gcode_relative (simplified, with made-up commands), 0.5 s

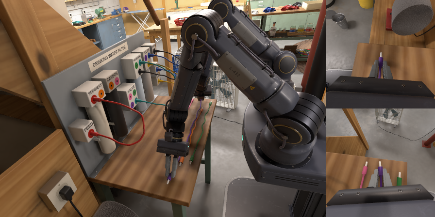R 411 -303 30, 12 -56 -82, -98 -21 0, 12. L 419 262 28, 1 58 -82, 100 -2 0, 12. Base. Camera 211 716 613, 35 -78 -52, -94 -33 -12

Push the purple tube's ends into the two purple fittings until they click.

T1 G91 G1 X-27.0 Y-10.2 Z101.4 A1.9 B3.4 C8.8 S0.4
T2 G91 G1 X24.2 Y-30.2 Z38.7 A-2.2 B0.1 C-13.9 S0.5
